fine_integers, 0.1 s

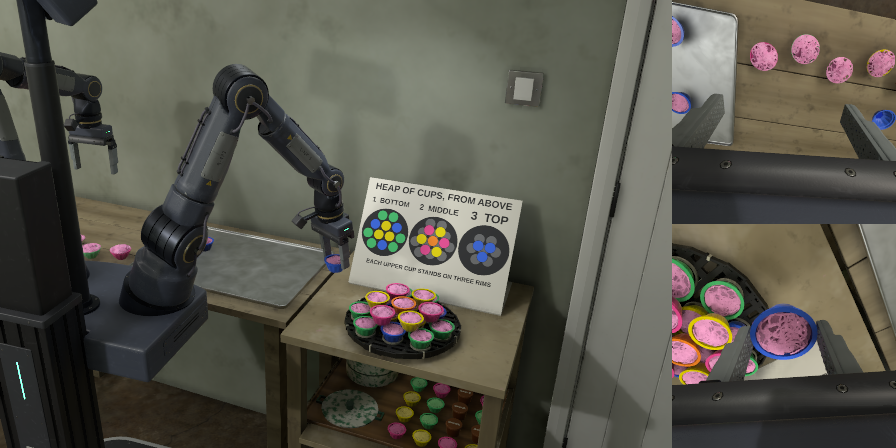R 345 -478 899, 14 -9 -99, 55 84 0, 59. L 410 251 1031, 0 0 -100, 0 100 0, 110. Base. Camera -1058 -902 1644, 87 27 -41, 30 -95 2
34504,-47763,89899,8536,28541,-738,5891,41042,25123,103107,-1,-31397,8,11000,0,0,0

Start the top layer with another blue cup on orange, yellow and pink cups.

32536,-53106,90298,9662,28115,-859,5502,41041,25125,103106,0,-31407,4,11000,0,-1,-1
